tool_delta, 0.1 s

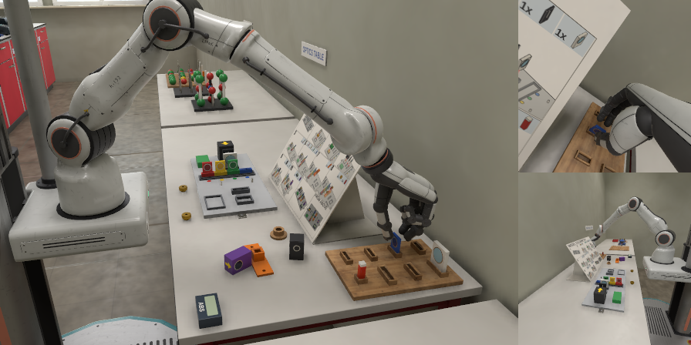R 314 521 858, 0 100 -1, 98 0 20, 22, tips 21 45 176, 34 88 178, 9 88 178, -14 57 94, -30 55 84. Base. Camera 592, 0 40 92, 100 1 0

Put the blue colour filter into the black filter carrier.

R501500509500501500495t500503500i500499500m500499500r500500500l500500500 B500500500
